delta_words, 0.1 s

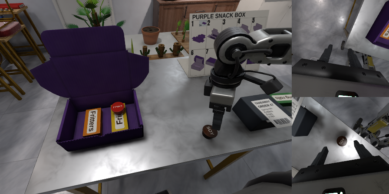R 222 323 232, 22 97 -13, -50 0 -87, 83. L -386 276 94, 0 100 0, 96 0 29, 50. Base. Camera 438, 0 73 69, 100 0 0

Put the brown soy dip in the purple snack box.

R right 5 down 32 cw 1 tipright 1 open 4 L right 0 tipaway 0 B500500500
